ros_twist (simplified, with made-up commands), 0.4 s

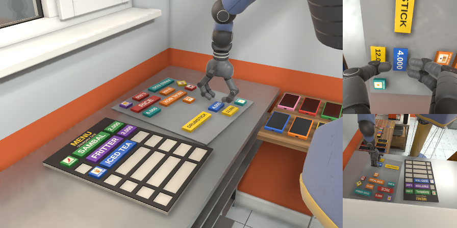R -47 -927 47, 1 0 -100, 61 -79 0, 38, tips 0 -31 159, 15 29 160, -15 29 160. Base. Camera 494 177 661, -26 -83 -49, -95 30 0

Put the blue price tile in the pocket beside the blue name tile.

twist: {linear: {x: 0.004, y: 0.001, z: -0.054}, angular: {x: 0.00, y: 0.00, z: 0.00}}
gripper: {position: 0.038}
thumb: {thumb_x: 0.000, thumb_y: 0.000, thumb_z: 0.000}
index: {index_x: 0.000, index_y: 0.000, index_z: 0.000}
middle: {middle_x: 0.000, middle_y: 0.000, middle_z: 0.000}
cmd_vel: {linear: {x: 0.000, y: 0.000}, angular: {z: 0.000}}
